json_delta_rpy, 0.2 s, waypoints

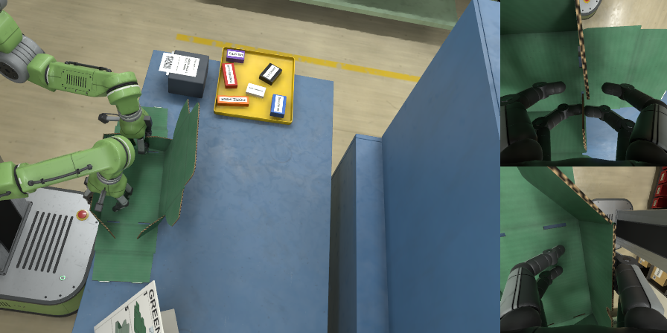R 348 -64 845, -20 1 -98, -98 0 20, 33, tips 18 -35 146, 18 14 148, -18 26 147, -18 -43 145. L 408 119 854, 13 2 -99, -4 100 1, 47, tips 18 31 131, 18 -32 130, -18 -7 131, -18 8 127. Base. Camera 641 -627 2064, 6 52 -85, 99 11 13

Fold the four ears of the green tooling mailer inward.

{"right": {"position": {"x": -1.9, "y": -2.1, "z": -11.6}, "rotation": {"roll": -1.3, "pitch": 5.9, "yaw": 0.4}, "grip": 0.16, "thumb": {"thumb_x": 0.1, "thumb_y": 1.6, "thumb_z": 0.1}, "index": {"index_x": 0.0, "index_y": -1.0, "index_z": -2.0}, "middle": {"middle_x": 0.0, "middle_y": -0.1, "middle_z": 0.0}, "ring": {"ring_x": 0.0, "ring_y": -15.4, "ring_z": 2.0}}, "left": {"position": {"x": -9.3, "y": -7.0, "z": -18.0}, "rotation": {"roll": -0.1, "pitch": 2.0, "yaw": -2.0}, "thumb": {"thumb_x": 0.0, "thumb_y": -0.4, "thumb_z": 0.2}, "index": {"index_x": 0.0, "index_y": -0.4, "index_z": -0.2}, "middle": {"middle_x": 0.0, "middle_y": 11.0, "middle_z": -6.4}, "ring": {"ring_x": 0.0, "ring_y": -9.3, "ring_z": -4.3}}, "base": {"forward": 0.0, "left": 0.2, "turn_left": 0.0}}
